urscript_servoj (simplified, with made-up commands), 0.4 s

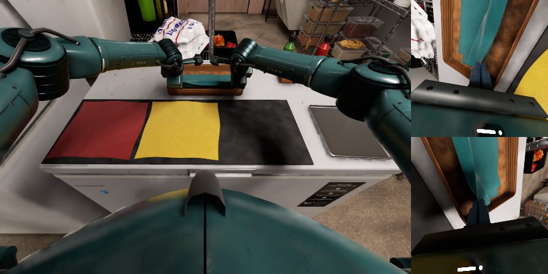R joints 81 15 -94 54 -120 56 141, 707 -115 880, 57 -1 -82, 82 0 57, 2. L joints 91 10 -118 52 -101 45 145, 710 103 878, 57 -1 -82, -82 0 -57, 2. Torso joints 376. Base. Head 0 52. Camera 104 0 1297, 61 0 -79, 0 -100 0
right: servoj([1.4214, 0.2548, -1.6449, 0.9476, -2.0949, 0.9751, 2.4628])
right: rq_move(250)
left: servoj([1.5952, 0.1742, -2.0587, 0.9124, -1.7566, 0.7832, 2.5292])
left: rq_move(251)
set_torso([0.376])
set_base([0.000, 0.000, 0.0000])
set_head([-0.0017, 0.9088])

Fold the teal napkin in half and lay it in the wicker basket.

right: servoj([1.4118, 0.2577, -1.6406, 0.9522, -2.0676, 0.9984, 2.4453])
right: rq_move(243)
left: servoj([1.5872, 0.1775, -2.0517, 0.9194, -1.7329, 0.8080, 2.5159])
left: rq_move(255)
set_base([0.000, 0.000, -0.0001])
set_head([-0.0006, 0.9085])
